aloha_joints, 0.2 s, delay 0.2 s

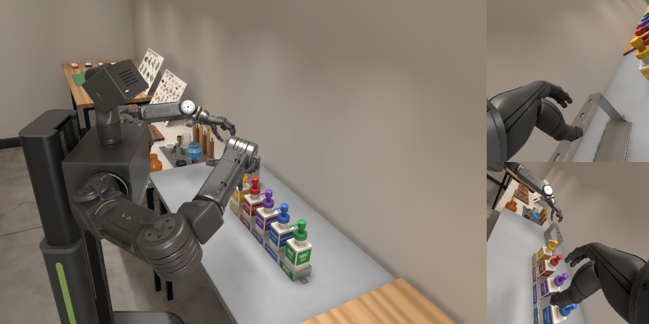R joints 107 52 -84 117 119 -52 -14, 423 -43 305, 5 24 -97, 19 95 25, 61, tips 12 3 105, 20 76 106, 5 76 105, -8 34 55, -18 33 50. L joints 105 123 -100 114 125 -35 -45, 381 497 201, 52 -14 -85, -82 22 -53, 45, tips 12 -11 105, 20 -68 106, 5 -68 106, -8 -34 55, -18 -34 49. Torso joints 639. Base. Camera 367 -963 829, 5 89 -45, 100 -4 4
[1.825, 2.155, -1.750, 1.996, 2.181, -0.605, -0.782, 0.56, 0.012, -0.011, 0.105, 0.020, -0.068, 0.106, 0.005, -0.068, 0.106, -0.008, -0.034, 0.055, -0.018, -0.034, 0.049, 1.861, 0.901, -1.464, 2.040, 2.074, -0.901, -0.243, 0.75, 0.012, 0.003, 0.105, 0.020, 0.076, 0.106, 0.005, 0.076, 0.105, -0.008, 0.034, 0.055, -0.018, 0.033, 0.050, 0.639, 0.000, 0.000, 0.000]

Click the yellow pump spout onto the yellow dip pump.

[1.824, 2.153, -1.750, 1.995, 2.179, -0.603, -0.780, 0.56, 0.012, -0.011, 0.105, 0.020, -0.068, 0.106, 0.005, -0.068, 0.105, -0.008, -0.034, 0.055, -0.018, -0.034, 0.049, 1.842, 1.031, -1.454, 2.094, 2.079, -0.895, -0.256, 0.75, 0.012, 0.003, 0.104, 0.020, 0.076, 0.106, 0.005, 0.076, 0.106, -0.008, 0.034, 0.055, -0.018, 0.033, 0.049, 0.639, 0.000, 0.000, 0.000]
